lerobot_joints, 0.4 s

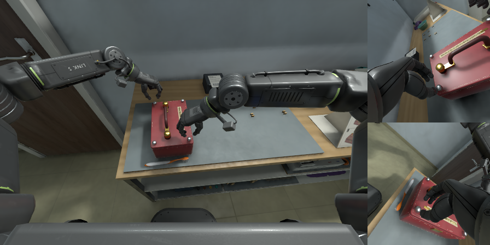R joints 100 43 -103 124 100 -44 -11, 382 -21 922, -1 1 -100, 4 100 1, 22, tips 13 22 104, 20 56 105, 5 57 105, -8 34 55, -18 33 49. L joints 99 43 -105 84 -58 51 141, 573 132 922, -3 -4 -100, -35 94 -2, 22, tips 13 -22 105, 20 -57 106, 5 -56 105, -8 -33 55, -18 -33 50. Torso joints 644. Base. Head 0 52. Camera 129 0 1307, 61 0 -79, 0 -100 0
{"right_j1.pos": 100.2, "right_j2.pos": 43.1, "right_j3.pos": -102.6, "right_j4.pos": 124.2, "right_j5.pos": 100.1, "right_j6.pos": -43.9, "right_j7.pos": -11.1, "right_grip.pos": 27, "right_thumb_x.pos": 12.5, "right_thumb_y.pos": 22.3, "right_thumb_z.pos": 104.1, "right_index_x.pos": 20.1, "right_index_y.pos": 56.1, "right_index_z.pos": 105.3, "right_middle_x.pos": 5.4, "right_middle_y.pos": 56.7, "right_middle_z.pos": 105.2, "right_ring_x.pos": -8.5, "right_ring_y.pos": 34.1, "right_ring_z.pos": 55.3, "right_little_x.pos": -18.3, "right_little_y.pos": 33.5, "right_little_z.pos": 49.5, "left_j1.pos": 98.9, "left_j2.pos": 42.7, "left_j3.pos": -104.9, "left_j4.pos": 84.4, "left_j5.pos": -57.7, "left_j6.pos": 50.5, "left_j7.pos": 141.1, "left_grip.pos": 27, "left_thumb_x.pos": 13.0, "left_thumb_y.pos": -21.8, "left_thumb_z.pos": 104.7, "left_index_x.pos": 19.7, "left_index_y.pos": -56.8, "left_index_z.pos": 105.6, "left_middle_x.pos": 5.5, "left_middle_y.pos": -56.3, "left_middle_z.pos": 105.1, "left_ring_x.pos": -8.0, "left_ring_y.pos": -33.4, "left_ring_z.pos": 55.1, "left_little_x.pos": -17.6, "left_little_y.pos": -33.0, "left_little_z.pos": 49.8, "t1.pos": 644.4, "forward.pos": 0.0, "left.pos": 0.0, "turn_left.pos": 0.0, "pan.pos": 0.0, "tilt.pos": 51.9}

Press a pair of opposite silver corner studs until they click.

{"right_j1.pos": 100.4, "right_j2.pos": 43.1, "right_j3.pos": -102.1, "right_j4.pos": 124.0, "right_j5.pos": 100.9, "right_j6.pos": -44.4, "right_j7.pos": -11.3, "right_grip.pos": 27, "right_thumb_x.pos": 12.5, "right_thumb_y.pos": 22.3, "right_thumb_z.pos": 104.0, "right_index_x.pos": 20.1, "right_index_y.pos": 56.2, "right_index_z.pos": 105.3, "right_middle_x.pos": 5.4, "right_middle_y.pos": 56.2, "right_middle_z.pos": 105.2, "right_ring_x.pos": -8.5, "right_ring_y.pos": 34.2, "right_ring_z.pos": 54.5, "right_little_x.pos": -17.7, "right_little_y.pos": 33.5, "right_little_z.pos": 48.9, "left_j1.pos": 99.3, "left_j2.pos": 42.7, "left_j3.pos": -104.8, "left_j4.pos": 84.5, "left_j5.pos": -57.5, "left_j6.pos": 51.0, "left_j7.pos": 141.3, "left_grip.pos": 27, "left_thumb_x.pos": 12.9, "left_thumb_y.pos": -21.9, "left_thumb_z.pos": 104.7, "left_index_x.pos": 19.7, "left_index_y.pos": -56.9, "left_index_z.pos": 105.6, "left_middle_x.pos": 5.5, "left_middle_y.pos": -55.7, "left_middle_z.pos": 105.0, "left_ring_x.pos": -8.1, "left_ring_y.pos": -33.4, "left_ring_z.pos": 55.1, "left_little_x.pos": -17.4, "left_little_y.pos": -33.0, "left_little_z.pos": 49.9, "t1.pos": 644.4, "forward.pos": 0.1, "left.pos": 0.2, "turn_left.pos": 0.0, "pan.pos": 0.0, "tilt.pos": 51.9}
